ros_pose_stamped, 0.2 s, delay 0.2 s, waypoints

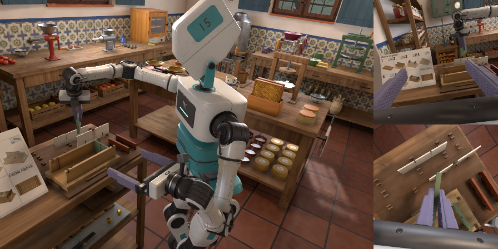R 567 -335 218, -3 -32 -95, -100 9 0, 9. L 420 257 349, 56 -82 -9, -82 -57 -2, 128. Base. Camera 539 938 853, -36 -81 -46, -93 35 10
right_pose: {position: {x: 0.5671, y: -0.3351, z: 0.2178}, orientation: {x: 0.666, y: -0.728, z: 0.111, w: 0.122}}
right_gripper: {position: 0.0093}
left_pose: {position: {x: 0.4204, y: 0.2567, z: 0.3486}, orientation: {x: 0.651, y: -0.349, z: 0.599, w: 0.309}}
left_gripper: {position: 0.1280}
base: {forward: 0.0000, left: 0.0000, turn_left: 0.000}

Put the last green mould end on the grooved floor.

right_pose: {position: {x: 0.5983, y: -0.2595, z: 0.2209}, orientation: {x: 0.765, y: -0.622, z: 0.130, w: 0.102}}
right_gripper: {position: 0.0003}
left_pose: {position: {x: 0.4204, y: 0.2559, z: 0.3490}, orientation: {x: 0.652, y: -0.348, z: 0.600, w: 0.307}}
base: {forward: 0.0001, left: -0.0001, turn_left: -0.001}
